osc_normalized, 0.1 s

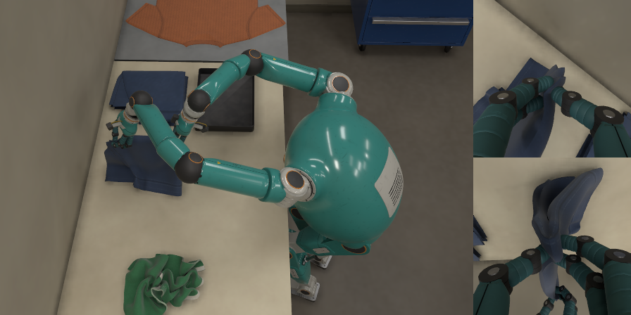R 538 191 193, 40 19 -90, -42 91 0, 2, tips 0 -9 144, 12 14 143, -12 6 148. L 720 272 191, 45 22 -87, 79 -56 27, 1, tips 0 7 144, 12 -6 149, -12 -15 143. Base. Camera -140 1104 1651, 25 -53 -81, -90 -43 0

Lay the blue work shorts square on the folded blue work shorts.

[0.015, -0.034, -0.023, -0.004, 0.012, 0.003, 1.00, 0.000, 0.000, 0.000, 0.000, 0.000, 0.000, 0.000, 0.000, 0.000, 0.015, -0.033, -0.024, 0.005, 0.008, -0.007, 1.00, 0.000, 0.000, 0.000, 0.000, 0.000, 0.000, 0.000, 0.000, 0.000, 0.000, 0.000, 0.000]
